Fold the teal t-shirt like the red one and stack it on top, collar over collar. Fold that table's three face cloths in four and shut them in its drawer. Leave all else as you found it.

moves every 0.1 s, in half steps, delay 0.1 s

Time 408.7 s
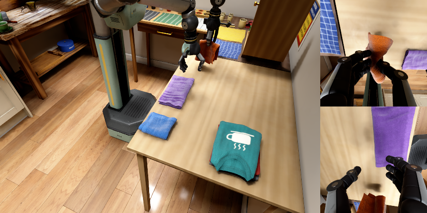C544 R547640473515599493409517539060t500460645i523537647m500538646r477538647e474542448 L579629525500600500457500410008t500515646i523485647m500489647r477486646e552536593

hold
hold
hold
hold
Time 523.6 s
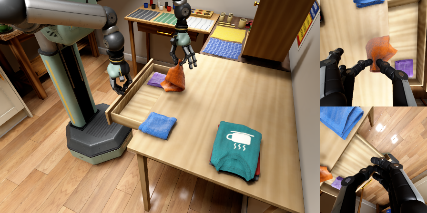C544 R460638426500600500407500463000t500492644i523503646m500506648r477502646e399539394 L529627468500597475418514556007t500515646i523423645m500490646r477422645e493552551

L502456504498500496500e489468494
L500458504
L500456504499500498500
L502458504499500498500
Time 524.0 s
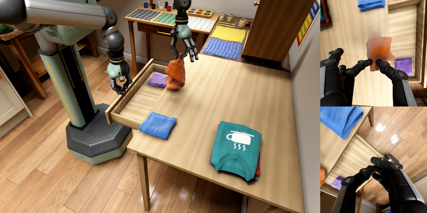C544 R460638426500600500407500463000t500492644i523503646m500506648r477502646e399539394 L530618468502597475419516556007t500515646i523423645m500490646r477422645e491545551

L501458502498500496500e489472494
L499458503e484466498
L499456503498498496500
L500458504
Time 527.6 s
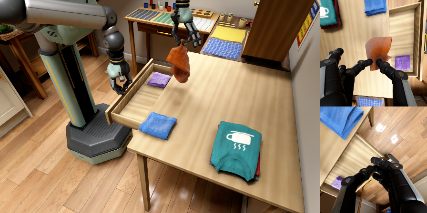C544 R460638426500600500407500463000t500492644i523503646m500506648r477502646e399539394 L531602469505596474419519555007t500515646i523423645m500490646r477422645e487534551

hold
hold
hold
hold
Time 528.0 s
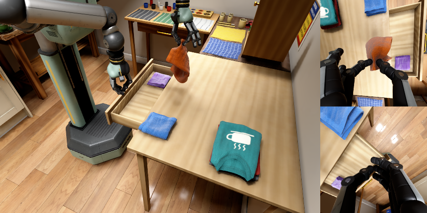C544 R460638426500600500407500463000t500492644i523503646m500506648r477502646e399539394 L531602469505596474419519555007t500515646i523423645m500490646r477422645e487534551

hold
L486498504
L473498503
L461498501501500497500
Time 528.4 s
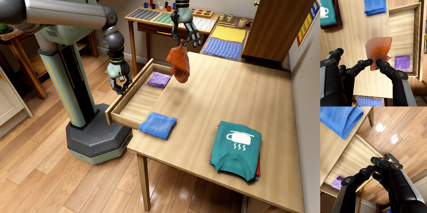C544 R460638426500600500407500463000t500492644i523503646m500506648r477502646e399539394 L530602469505596474419519555007t500515646i523423645m500490646r477422645e487534552

L452498501
L450498500502500499500e497490508
L451498502e493482503
L448498501502500499500e490480502
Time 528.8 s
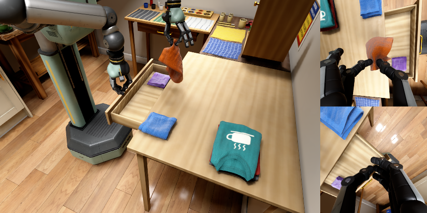C544 R460638426500600500407500463000t500492644i523503646m500506648r477502646e399539394 L522602468506596474419520555007t500515646i523423645m500490646r477422645e487533556

L450498500502500499500e491486500
L450500500503500501500
L450500500502500499500
L451504502
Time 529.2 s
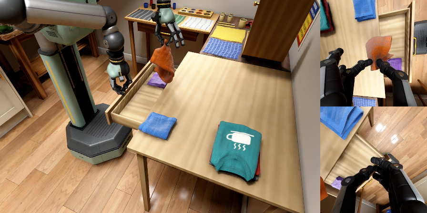C544 R460638426500600500407500463000t500492644i523503646m500506648r477502646e399539394 L510602468506597476419519556007t500515646i523423645m500490646r477422645e485529557

L452506501
L454514500
L458520499
L471532497
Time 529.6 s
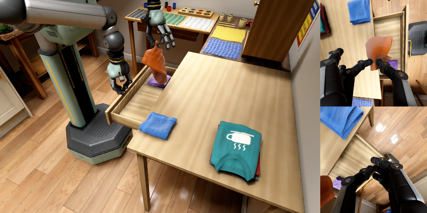C544 R460638426500600500407500463000t500492644i523503646m500506648r477502646e399539394 L501603467507597477419519556007t500515646i523423645m500490646r477422645e486530558

L485542496
L495548498
L499546498
L506544499
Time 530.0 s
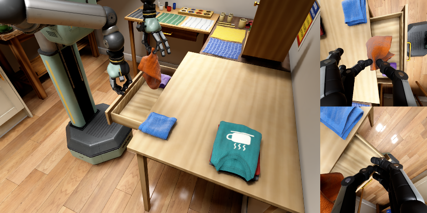C544 R460638425500600500407500463000t500492644i523503646m500506648r477502646e399539394 L496613466507597477419519556007t500515646i523423645m500490646r477422645e488534556

L513540501
L526532500
L536526497
L540522498
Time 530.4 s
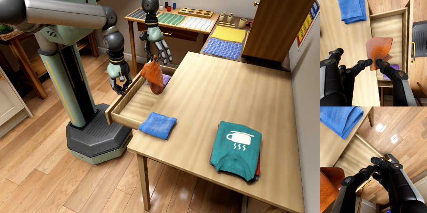C544 R460638426500600500407500463000t500492644i523503646m500506648r477502646e399539394 L499622465507597477419519556007t500515646i523423645m500490646r477422645e490540555

L541522500
L540522498
L539524499497498499500
L537526499497498497500
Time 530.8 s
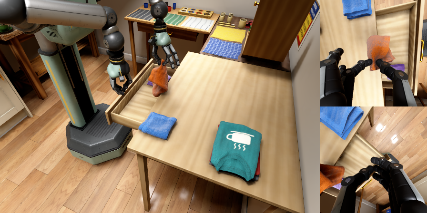C544 R460638426500600500407500463000t500492644i523503646m500506648r477502646e399539394 L509627464507597477419519556007t500515646i523423645m500490646r477422645e491544553

L538526501496498495500
L535528500495498493500
L535528500493496494500e506516498
L535530500494496496500e506518498
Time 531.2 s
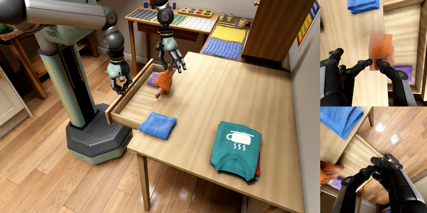C544 R460638426500600500407500463000t500492644i523503646m500506648r477502646e399539394 L517633464510596475419522554007t500515646i523423645m500490646r477422645e493548553

L536528502496498495500
L536530502496498495500
L535530500493498494500
L536530502493498494500
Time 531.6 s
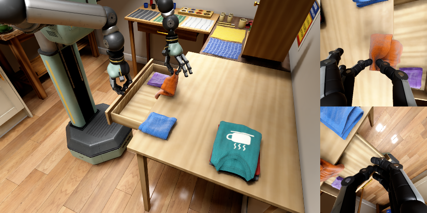C544 R460638426500600500407500463000t500492644i523503646m500506648r477502646e399539394 L525640463513595472419526552007t500515646i523423645m500490646r477422645e494552553

L536528502495496493500
L535528500494496492500
L532528499494496492500
L535528500494496492500
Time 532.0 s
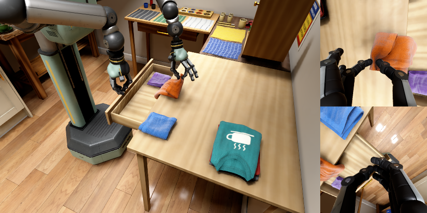C544 R460638426500600500407500463000t500492644i523503646m500506648r477502646e399539394 L533647463518593468419532549007t500515646i523423645m500490646r477422645e495558553

L534528503496496491500
L525522502496496491500
L518516501495498493500
hold
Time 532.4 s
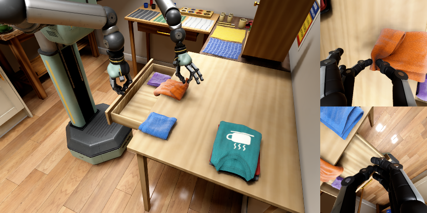C544 R460638426500600500407500463000t500492644i523503646m500506648r477502646e399539394 L541653463525591466420539545007t500515646i523423645m500490646r477422645e496563553

hold
hold
L499498503
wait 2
L502502506500498500500
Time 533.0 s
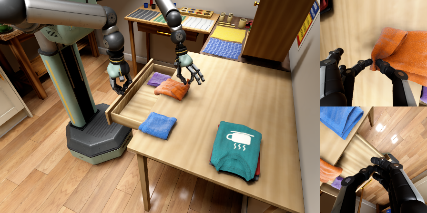C544 R460638426500600500407500463000t500492644i523503646m500506648r477502646e399539394 L542654463526590465420540545007t500515646i523423645m500490646r477422645e496564553

L508506509501496502500
L515510513501496502500
L519512518501494502500e499506492
L520514520500494504500
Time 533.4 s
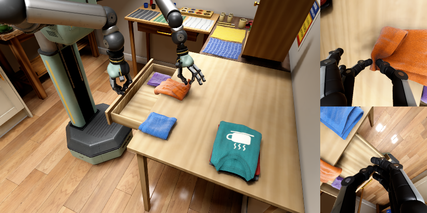C544 R460638426500600500407500463000t500492644i523503646m500506648r477502646e399539394 L544656464525591466419539543007t500515646i523423645m500490646r477422645e496565553

L520514520500494504500
L518516521
L518514521501498502500
L518514521
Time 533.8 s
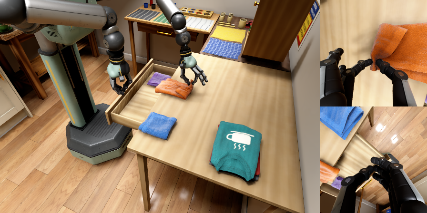C544 R460638426500600500407500463000t500492644i523503646m500506648r477502646e399539394 L549659468524591467416537540007t500515646i523423645m500490646r477422645e497567553

L517514519
L513512514
L509508511
hold
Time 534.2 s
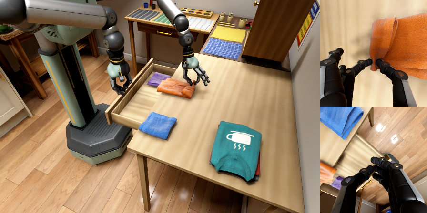C544 R460638426500600500407500463000t500492644i523503646m500506648r477502646e399539394 L552663471524592468416536540007t500515646i523423645m500490646r477422645e497569554

hold
hold
hold
Lt500508499m500492501
Lt500511499m500493500
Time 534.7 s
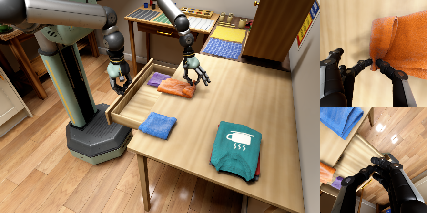C544 R460638426500600500407500463000t500492644i523503646m500506648r477502646e399539394 L553663472524592468416536540007t500515646i523423645m500490646r477422645e497570554

Lm500493500
Lm500492500
Lm500492501
Lt500502500
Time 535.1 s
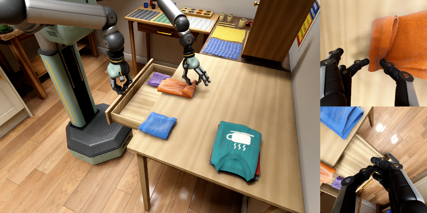C544 R460638426500600500407500463000t500492644i523503646m500506648r477502646e399539394 L553663472524592468416536540026t500525645i523423645m500481646r477422645e497570554

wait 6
L498498501
hold
hold
hold
Rt500499501i500505502m500499500r500505502
Rt500483506i500527507m500517504r500526506
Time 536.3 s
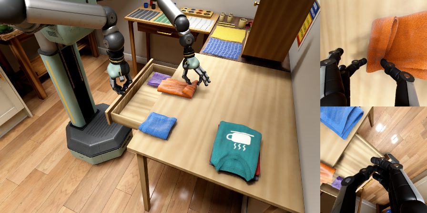C544 R460638426500600500407500463000t500492644i523503646m500506648r477502646e399539394 L553663472524592468416536540032t500526645i523423645m500476647r477422645e497570554

Rt500461508i500564503m500533505r500567502
Rt500447504i500582490m500556501r500584488
Rt500448497i500573478m500553496r500575477
Ri500544478
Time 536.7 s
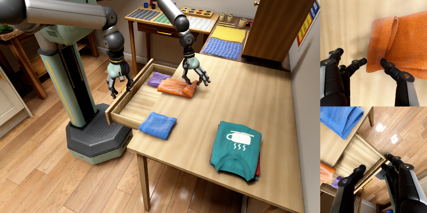C544 R460638426500600500407500463055t500463652i523557653m500536653r477558652e399539394 L553663472524592468416536540032t500526645i523423645m500476647r477422645e497570554

Rt500478493i500520486m500519494r500519487
Ri500508493m500508497
Rt500493497i500504496r500503497
R502498510500502496500t500500499m500497500 L499494503
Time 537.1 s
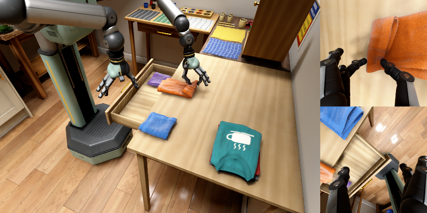C544 R460638426500600500407500463126t500428646i523601631m500573647r477601631e399539394 L553663472524592468416536540032t500526645i523423645m500476647r477422645e497570554

R507498527500508491500t500505499m500493500 L499490503
R515500544500514485500t500509499m500490500 L497484503
R522504560501518478500t500510499m500490499 L495480504
R528506569502520475500t500509500m500489500 L494476507
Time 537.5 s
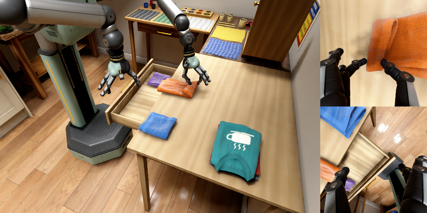C544 R462638430506600500405506468117t500431645i523598633m500566647r477602629e399540393 L553662472524592468416536540032t500526645i523423645m500476647r477422645e497569555

R531506572501522473500t500508500m500489500e532504514 L493474509
R525506557501518478500t500507500m500489500e531500515 L495480509
R513502529t500506500m500489500 L498488505
Rt500507500m500489500
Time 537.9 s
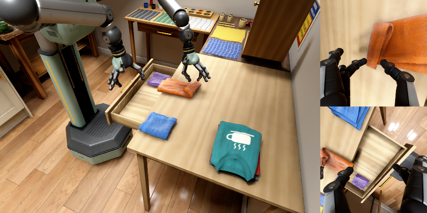C544 R469639444524597499404524483095t500441645i523598633m500553647r477603629e405541396 L552657473524591468416536540032t500526645i523423645m500476647r477422645e497566557

Rt500507500m500495500
R498498501t500508500m500495500
Rt500509500m500496500
Rt500509500
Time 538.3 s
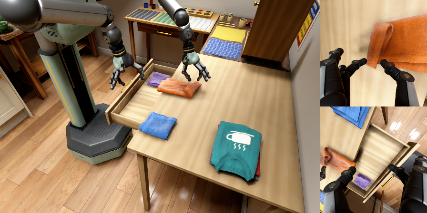C544 R470640445525597499405525483079t500448645i523598633m500544647r477603629e405541396 L552657473524592468416536540032t500526645i523423645m500476647r477422645e497566557

Rt500502500i500504497m500492500r500499501
Rt500497499i500504496m500499500r500500501
Rt500499499
R502500506499502498500t500503500 L497496503t500502500i500480488m500498500r500481488
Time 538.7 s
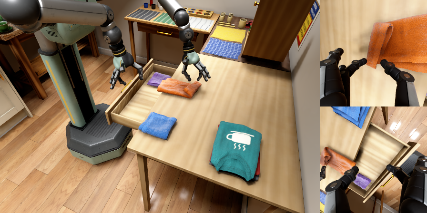C544 R470639445525597499405525483068t500453645i523600631m500538647r477603629e405541396 L552657473524592468416536540032t500526645i523423645m500476647r477422645e497566557

R513502520499506494500t500505500 L497488508502504499500t500504500i500479488m500496500
R527506536501510487500t500503500m500496500 L496478515503508501500i500482489r500484490
R540510552501514482500t500510499i500497502m500484497r500499501 L496472521503510501500i500490493r500490492
R549512564501518478500t500502500i500501500m500501500r500502498 L497466528504512500500i500494495r500493495
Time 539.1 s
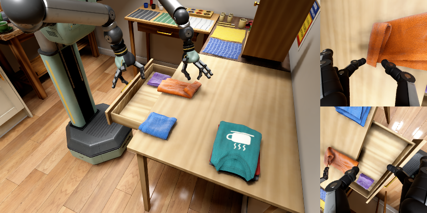C544 R473640449530595498405529487067t500455645i523602629m500540647r477601631e409541398 L552655474523592468417535543038t500529645i523404634m500473647r477405635e497564558

R554514568502520475500r500502498e571512552 L495464533507514501500r500494495
R550516565501522473500r500502498e570514557 L495466535507514501500
R545516559501522473500r500502498e567518560 L494468535505514502500i500497497
R541518554501520473500e564522562 L494470535504516500500
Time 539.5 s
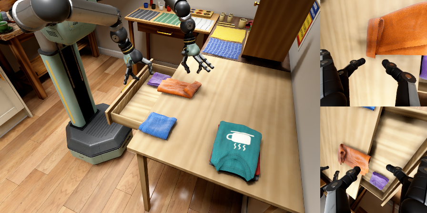C544 R485644462546589494411546502064t500458645i523603629m500539647r477601631e424544409 L551648481519593470421533552040t500530645i523400632m500472647r477399630e497559563

R536518548501520473500 L495476539506516499500r500498498
R529518542502520475500 L497478538507516501500
R523516534502518480500 L496484537507518501500
R517514525502514484500 L495486535506522499500r500497498
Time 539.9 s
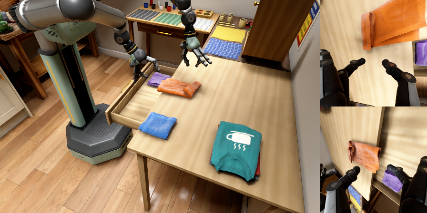C544 R494648473560579487423562515065t500458645i523603629m500540647r477601631e437549423 L550642489515595472428530563040t500530645i523399631m500472647r477401633e497554569

R513514520500508489500 L495490535506528498500
R511514519499506492500 L497488534505530496500r500496496e497484512
R510514518501506493500 L496490532505532496500e495482509
R510512518501504493500 L497492534505532496500
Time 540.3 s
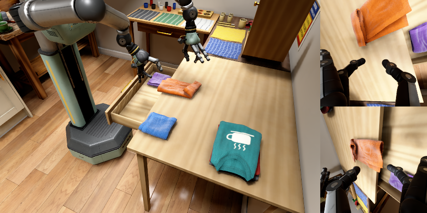C544 R498651478566573482430568521065t500458645i523603629m500540647r477601631e443553433 L550640497511596473442528577040t500530645i523399631m500472647r477399631e496550573

R511512515499504494500 L498492536505532496500r500499499
R508514514499504494500 L499492538505532496500
R506514513499504494500 L500492539507532495500e501502513
R506514513501506493500 L500492539507532497500e501504513
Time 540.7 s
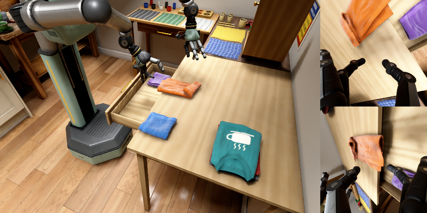C544 R501654482569570480434571524065t500458645i523603629m500540647r477601631e447557439 L550639504508596474464527589040t500530645i523399631m500472647r477398629e495547578

R505516511501506493500 L500494541506532498500e500502511
R504514509501504493500 L501494543505532496500e500504515
R502514506500504496500 L500494541507532495500e499502513
R500514504500504496500 L498496540507530495500e500502509
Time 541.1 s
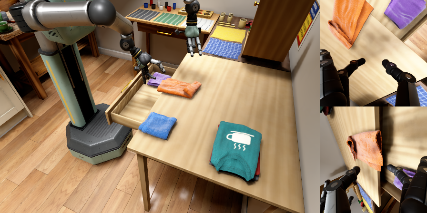C544 R502658484571567478439574527065t500458645i523603629m500540647r477601631e449562444 L551638514504597476487524596040t500530645i523399631m500472647r477398629e495547583

R498512501500504496500 L498498531506524498500e499502507
R497506499500504496500 L498498520504516498500e503508501
L500496509
R497500499
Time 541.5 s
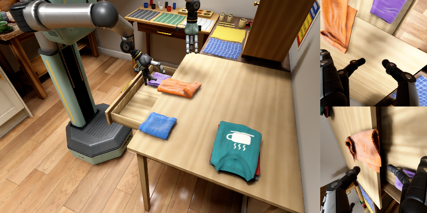C544 R503660485573564476442576529065t500458645i523603629m500540647r477601631e450565447 L551637521503598479506521598040t500530645i523399631m500472647r477398629e495547586

hold
L497498497
hold
hold
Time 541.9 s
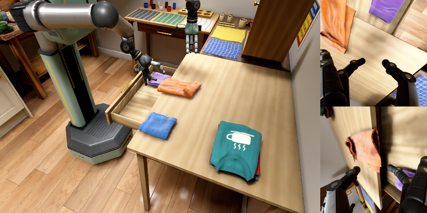C544 R503661485573564475442576529065t500458645i523603629m500540647r477601631e450565447 L551638521503598480506520598040t500530645i523399631m500472647r477398629e495547586

L497498497
hold
hold
hold
R500508500
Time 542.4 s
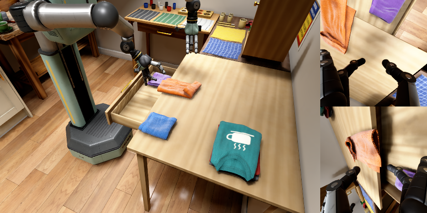C544 R503661485573564475442576529065t500458645i523603629m500540647r477601631e450565447 L551638521503598480506520598040t500530645i523399631m500472647r477398629e495548586

R504520500
R513532499
R520536496
R519528494
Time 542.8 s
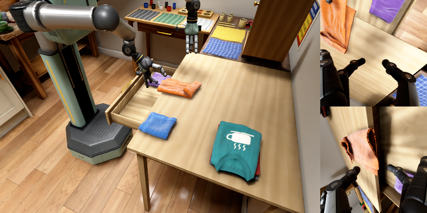C544 R506666484573564475442576529065t500458645i523603629m500540647r477601631e450568448 L551638521503598480506520598040t500530645i523399631m500472647r477398629e495548586

R515516494
R507506497
hold
hold
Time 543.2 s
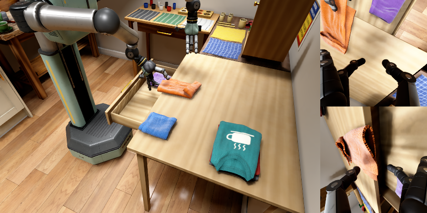C544 R509669484573564475442576529065t500458645i523603629m500540647r477601631e450571447 L551638521503598480506520598040t500530645i523399631m500472647r477398629e495548586

R499494498
R501492497
R503490497
R505488496e497486499
R504486494
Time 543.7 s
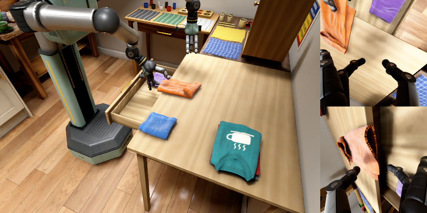C544 R509668483573564475442576529065t500458645i523603629m500540647r477601631e450570447 L551638521503598480506520598040t500530645i523399631m500472647r477398629e495548586

R502486495
R503486497
R503484497
R503484497
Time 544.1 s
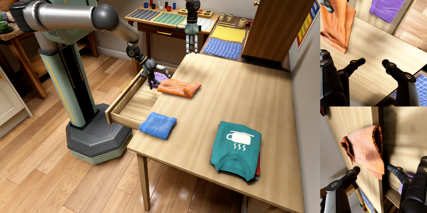C544 R511666482573564475442576529065t500458645i523603629m500540647r477601631e450567446 L551638521503598480506520598040t500530645i523399631m500472647r477398629e495547586

R503484497
R503484497
R502486495
R506490493
